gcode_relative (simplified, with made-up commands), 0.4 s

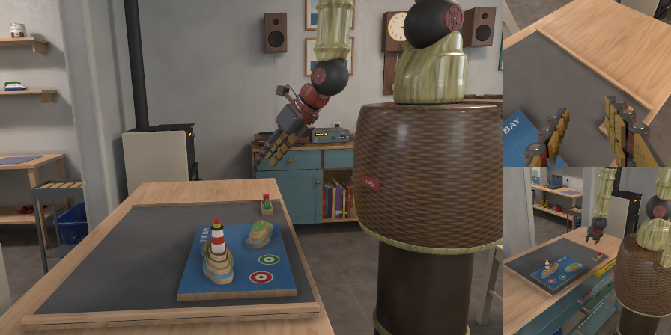R 398 -184 191, 29 -63 -72, -91 -41 0, 46. Base. Camera 789 678 368, -37 -91 -21, -92 38 -3

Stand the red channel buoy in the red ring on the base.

G91 G1 X-43.8 Y-64.1 Z-44.2 A1.0 B0.5 C-5.5 S45.5
